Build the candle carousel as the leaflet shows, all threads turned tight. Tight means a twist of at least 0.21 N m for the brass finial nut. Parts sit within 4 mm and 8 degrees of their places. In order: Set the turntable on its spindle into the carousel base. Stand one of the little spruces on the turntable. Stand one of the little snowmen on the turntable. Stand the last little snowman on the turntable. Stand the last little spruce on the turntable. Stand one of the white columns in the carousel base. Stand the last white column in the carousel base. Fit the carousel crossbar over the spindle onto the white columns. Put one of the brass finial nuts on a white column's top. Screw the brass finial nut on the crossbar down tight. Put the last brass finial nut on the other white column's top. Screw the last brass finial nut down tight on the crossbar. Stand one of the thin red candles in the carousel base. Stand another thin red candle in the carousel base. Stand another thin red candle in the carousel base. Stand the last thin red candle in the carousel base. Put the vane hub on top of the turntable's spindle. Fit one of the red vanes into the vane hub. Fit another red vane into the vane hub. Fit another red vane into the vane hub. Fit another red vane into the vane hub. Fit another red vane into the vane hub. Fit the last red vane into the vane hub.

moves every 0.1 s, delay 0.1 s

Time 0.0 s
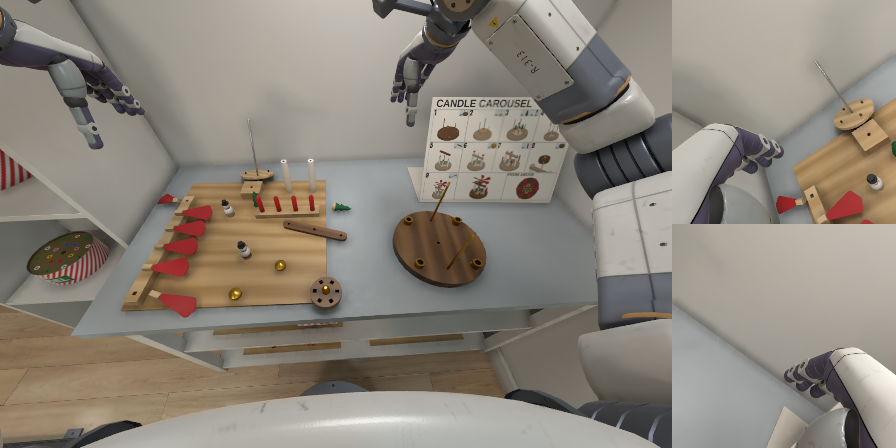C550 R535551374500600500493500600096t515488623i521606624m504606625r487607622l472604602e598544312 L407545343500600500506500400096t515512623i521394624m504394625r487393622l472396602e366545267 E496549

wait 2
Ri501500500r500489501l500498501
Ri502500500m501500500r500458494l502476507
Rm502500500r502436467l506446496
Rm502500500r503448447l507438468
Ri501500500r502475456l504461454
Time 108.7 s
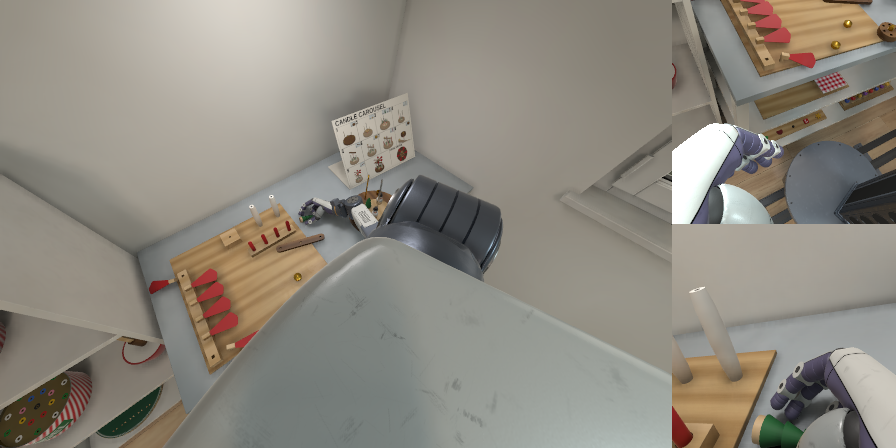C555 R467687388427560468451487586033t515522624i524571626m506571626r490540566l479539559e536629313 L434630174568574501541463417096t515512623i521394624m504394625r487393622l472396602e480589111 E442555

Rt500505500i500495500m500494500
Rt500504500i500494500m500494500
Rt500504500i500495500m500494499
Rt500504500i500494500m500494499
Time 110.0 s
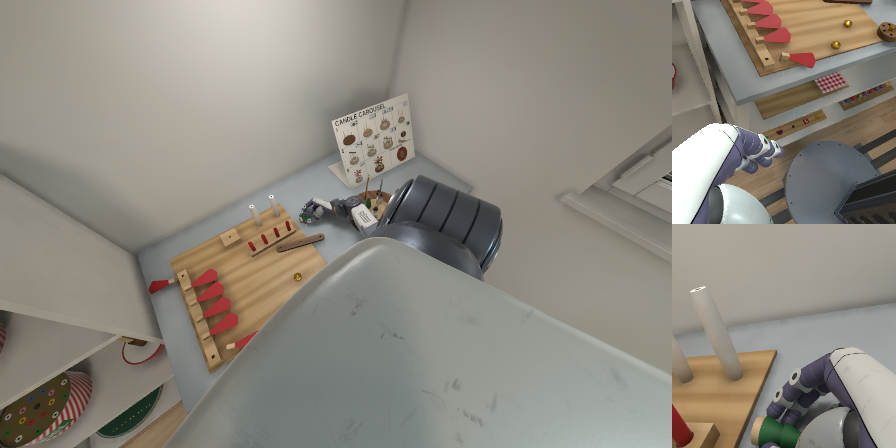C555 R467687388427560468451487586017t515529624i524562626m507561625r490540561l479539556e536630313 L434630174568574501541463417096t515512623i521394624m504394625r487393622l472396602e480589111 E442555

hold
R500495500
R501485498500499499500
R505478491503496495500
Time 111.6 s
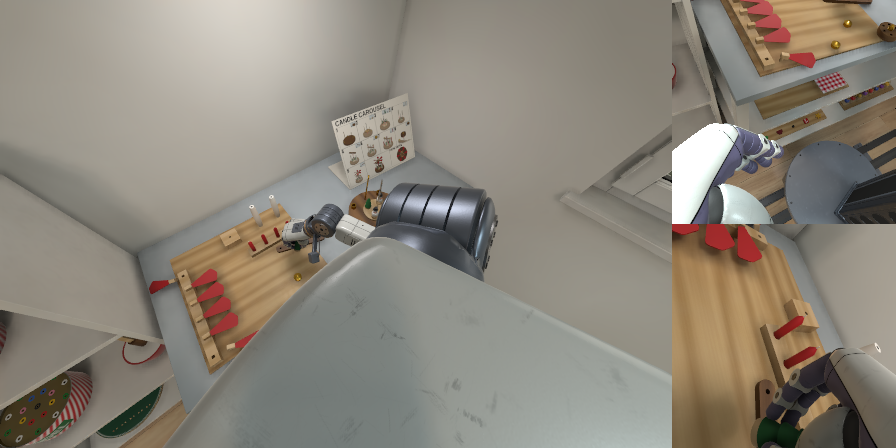C555 R464670345496598521401493511016t515530624i524561625m507560625r490541559l479540554e564624300 L434630174568574501541463417096t515512623i521394624m504394625r487393622l472396602e480589111 E442555

R466506468532477499500
R465511468530478501500
R463517468528479503500
R468519471523483504500
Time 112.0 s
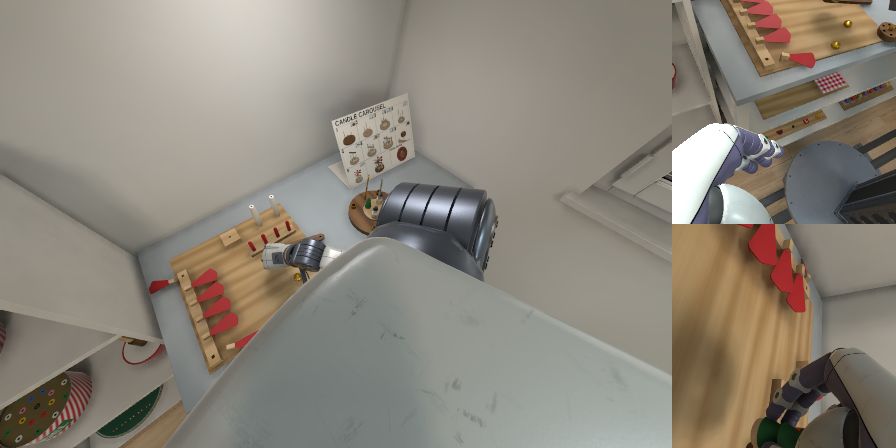C555 R449672333484580558403497477016t515530624i524561625m507560625r490541559l479540554e559628293 L434630174568574501541463417096t515512623i521394624m504394625r487393622l472396602e480589111 E442555

R478517477515489504500
R489512486508494503500
R497506494
R500502499
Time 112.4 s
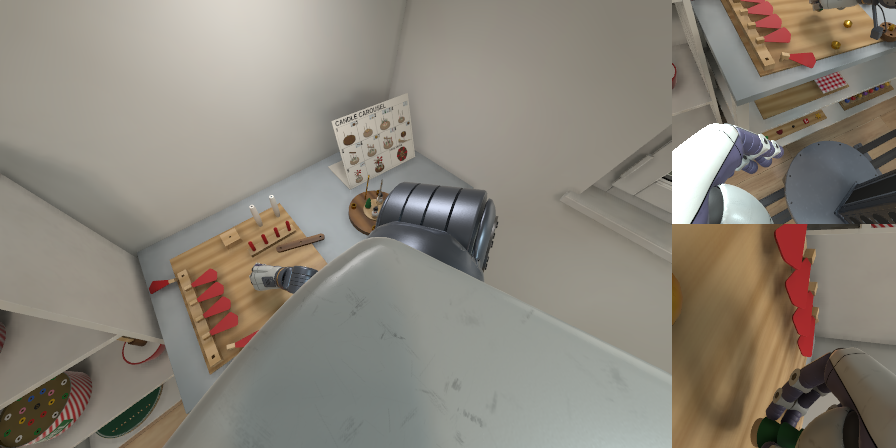C555 R440678325471566569407499462016t515530624i524561625m507560625r490541559l479540554e555631285 L434630174568574501541463417096t515512623i521394624m504394625r487393622l472396602e480589112 E442555

hold
hold
hold
hold
R500503501496500497500
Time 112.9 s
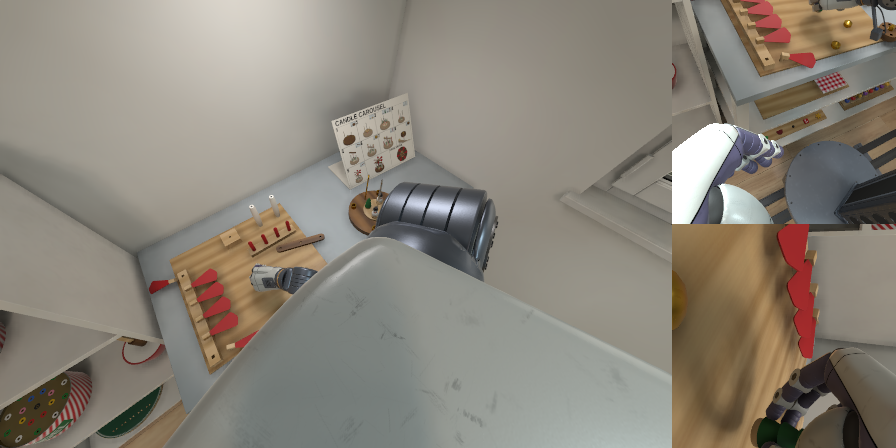C555 R441678325471566569407499462016t515530624i524561625m507560625r490541559l479540554e555631285 L434630174568574501541463417096t515512623i521394624m504394625r487393622l472396602e480589111 E442555

R500506502493500495500t502506498
R500508502491500494500
R501508501491500495500
R501508501491500495500
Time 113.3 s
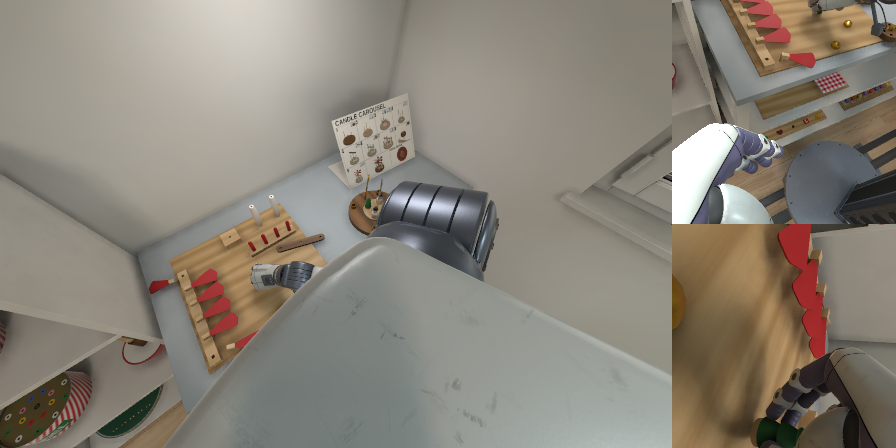C555 R441681325476575561407501462013t517531624i524560625m507560625r490541559l479540554e554630292 L434630174568574501541463417096t515512623i521394624m504394625r487393622l472396602e480589111 E442555

R500507501492500495500
R500504500494500497500t499504499
hold
hold
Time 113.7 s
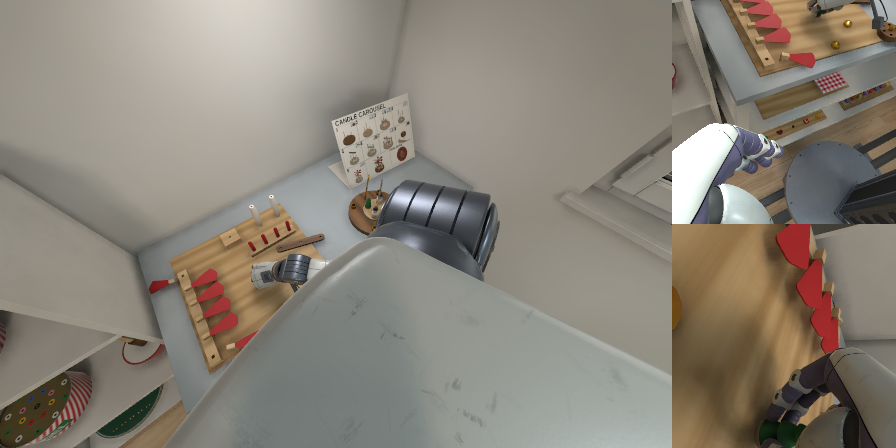C555 R441683325479581555407502462013t516532623i524559625m507561625r490541559l479540554e552630297 L434630174568574501541463417096t515512623i521394624m504394625r487393622l472396602e480589111 E442555

hold
R500501501495500497500
R499500503490500495500
R499500505487500494500
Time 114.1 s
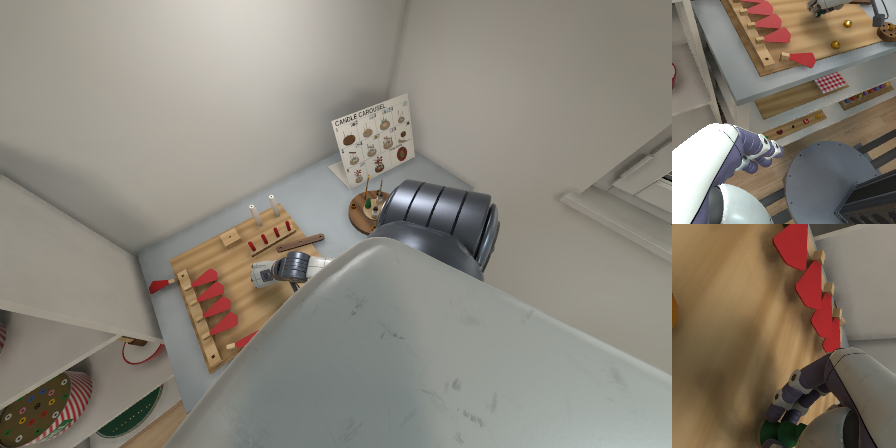C555 R441683325481584551408503462013t515532623i524559625m507561625r490541559l479540554e552630299 L434630174568574501541463417096t515512623i521394624m504394625r487393622l472396602e480589112 E442555

R499501505487500494500t501502500
R499501504487500494500
R498501503488500495500r500500501
R499500502492500497500i500501500
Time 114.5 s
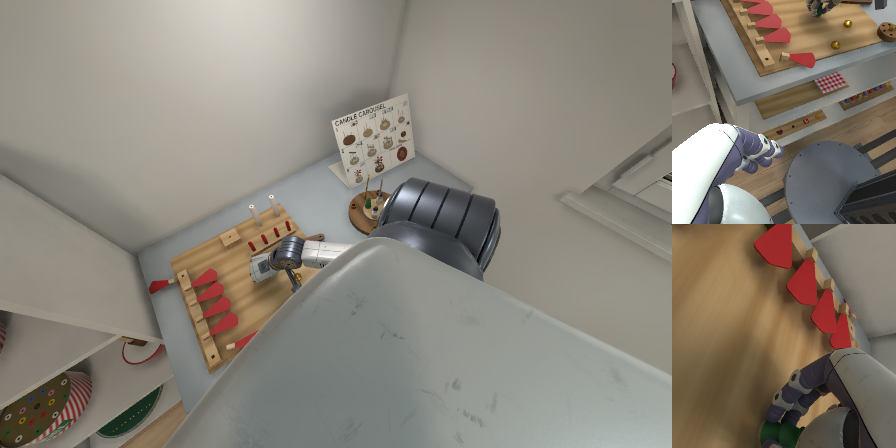C555 R441683326489593535408503461014t516531624i524559625m507561625r490541559l479540554e548628309 L434630174568574501541463417096t515512623i521394624m504394625r487393622l472396602e480589111 E442555

Rt500504499
Ri500499500
Rr500500499
hold
R501495500m500497499e501501496
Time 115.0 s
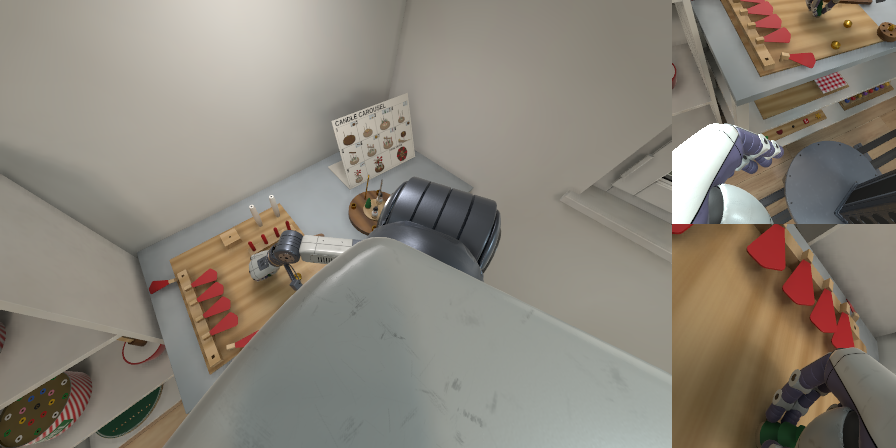C555 R440683326490595531408503461014t516531624i524559625m507561625r490541560l479540554e547627313 L434630174568574501541463417096t515512623i521394624m504394625r487393622l472396602e480589111 E442555

R503485500
R512476501500499500500
R527471502500497500500t500503500
R543469504500495500500
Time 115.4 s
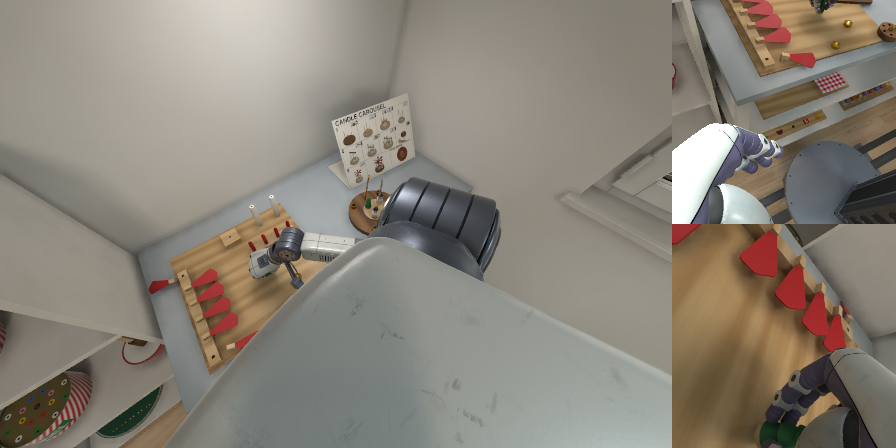C555 R443678326490595531408503461013t516531624i524558625m507561625r490541560l479540554e549627313 L434630174568573501541463417096t515512623i521394624m504394625r487393622l472396602e480589111 E442555

R554467507500492500500r500500501
R559467511500490499500t500505499m499496499e557446530
R561467514500489499500i499499500r500501500e556432532
R560469516500488499500e551423529
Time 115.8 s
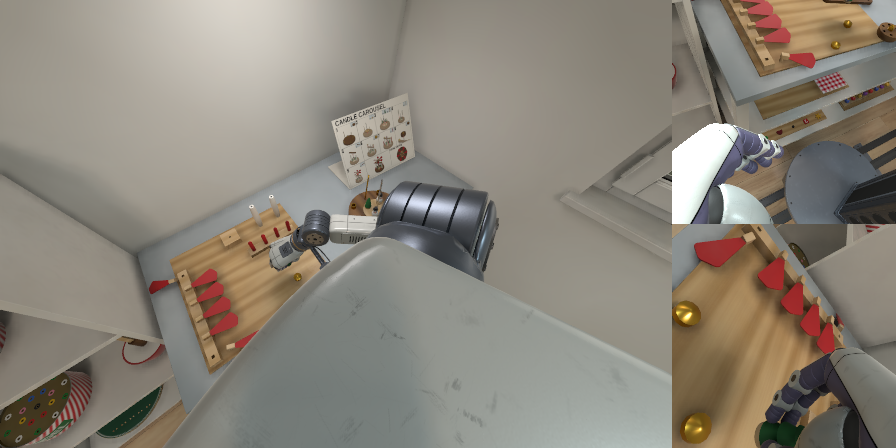C555 R463665329487595530412503452013t516531624i524558625m507561625r490541560l479540554e570611323 L434630174568574501541463417096t515512623i521394624m504394625r487393622l472396602e480589111 E442555

R558471518500487499500i500498500r500500499e545433510
R556472522500486499500t499505499m500496499e539456484
R557472526500486499500e534482462
R558473530500485499500e524506451
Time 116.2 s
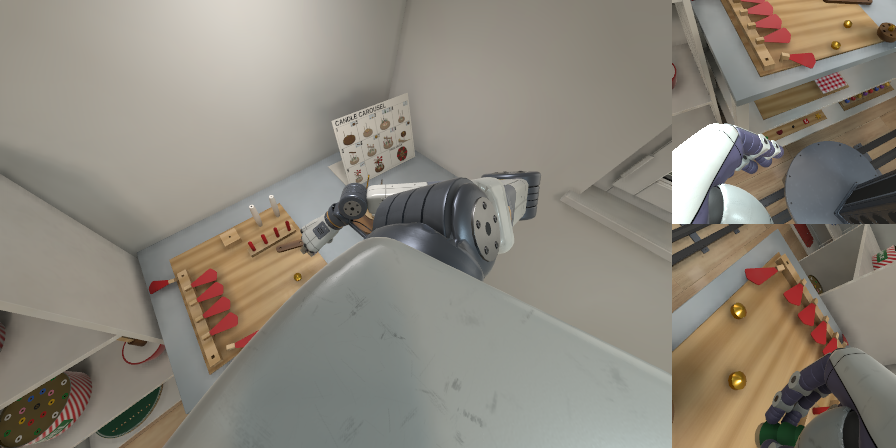C555 R487652336483595527423504437012t516531624i524557625m506560626r490542559l479540554e589585326 L434629174568574501541463417096t515512623i521394624m504394625r487393622l472396602e480589111 E442555

R559475534500485499500e511522454
R558478537500485498500e499529467
R557481539500485498500e493525484
R555483542500485498500e495507503
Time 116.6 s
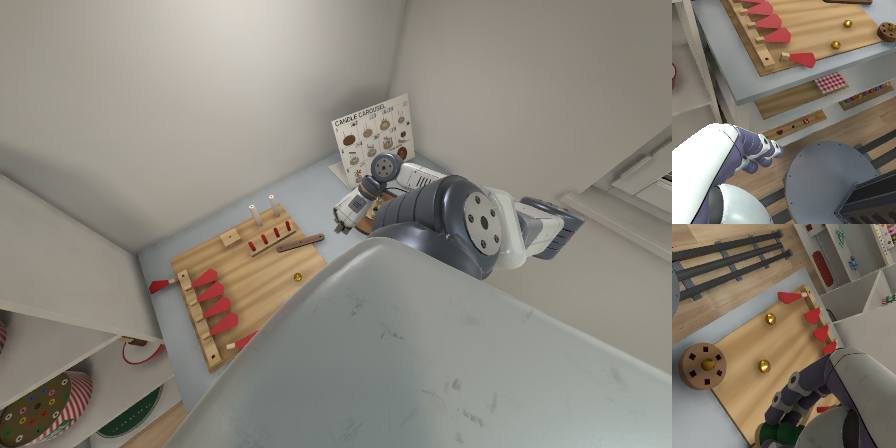C555 R513640351478595523440505420012t515532624i524557625m506561626r490542559l479540554e594593308 L434630174568574501541463417096t515512623i521394624m504394625r487393622l472396602e480589112 E442555

R553486545500486499500
R552489549501487499500
R550495551501488499500
R546503554500488498500
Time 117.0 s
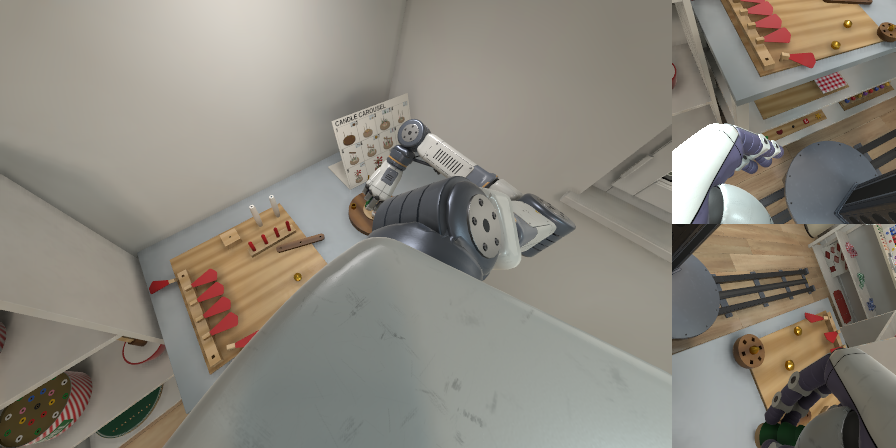C555 R531635367475595519456506411012t515532624i524557625m506560626r490542559l479540554e594590314 L434630174568574501541463417096t515512623i521394624m504394625r487393622l472396602e480589111 E442555

R542514555500489498500e487475543
R534527548500491499500e484478540
R524541536501494499500e480490533
R514547522501496499500
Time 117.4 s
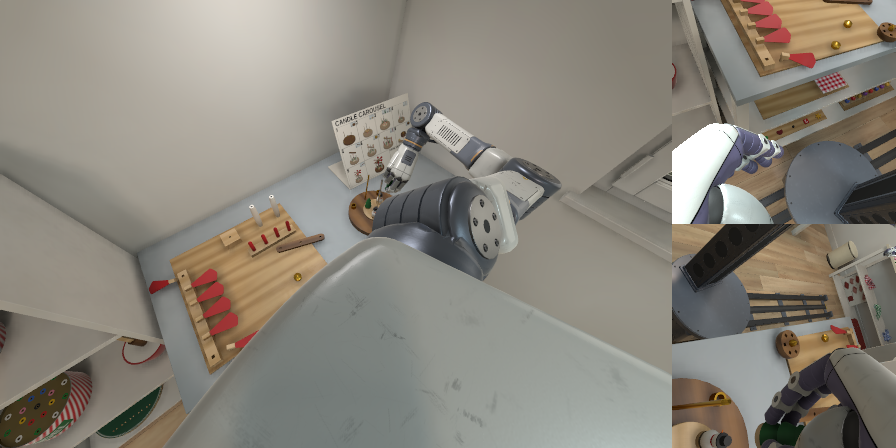C555 R548640387473595515470506405012t515532624i524557625m506560626r490542559l479540554e588581330 L434630174568574501541463417096t515512623i521394624m504394625r487393622l472396602e480589111 E442555

R508545510
R504541502501499499500
R501539500
R500536500
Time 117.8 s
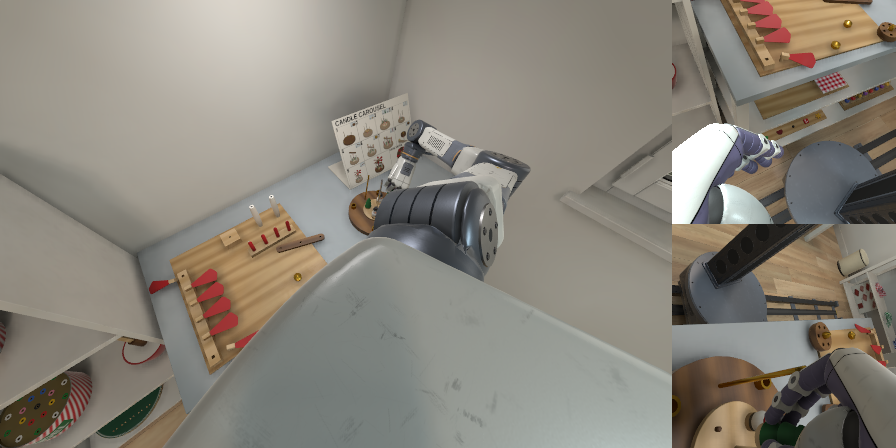C555 R552658393473595514474507404012t515532624i524557625m506560626r490542559l479540554e581584337 L434630174568574501541463417096t515512623i521394624m504394625r487393622l472396602e480589111 E442555

R500531500
R500522500
R500511499t499503499i499500500
hold
